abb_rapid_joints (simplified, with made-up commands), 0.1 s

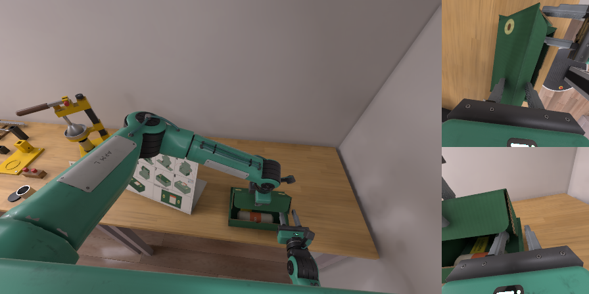R joints -29 -1 0 107 8 -1 -9, 454 -244 998, 97 0 -23, 0 -100 0, 40. L joints 77 0 -111 89 68 -70 8, 484 -116 1059, 14 0 -99, -99 -2 -14, 45. Torso joints 943. Base. Camera 132 5 1732, 67 5 -74, 7 -100 0
T_ROB_R: MoveAbsJ [-29.2,-1.0,-0.1,107.2,7.9,-1.0,-9.0], v10, fine, tool0;
T_ROB_R: g_MoveTo 40.3;
T_ROB_L: MoveAbsJ [76.7,-0.4,-111.4,88.5,67.7,-70.0,8.0], v10, fine, tool0;
T_ROB_L: g_MoveTo 44.9;
Set_torso [942.5];
Set_base [0.0,0.0,0.0];

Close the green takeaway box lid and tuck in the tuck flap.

T_ROB_R: MoveAbsJ [-29.9,-1.0,-0.2,107.6,7.9,-0.9,-9.0], v30, fine, tool0;
T_ROB_L: MoveAbsJ [76.6,-0.4,-111.4,88.5,67.5,-70.0,8.2], v10, fine, tool0;
T_ROB_L: g_MoveTo 42.8;
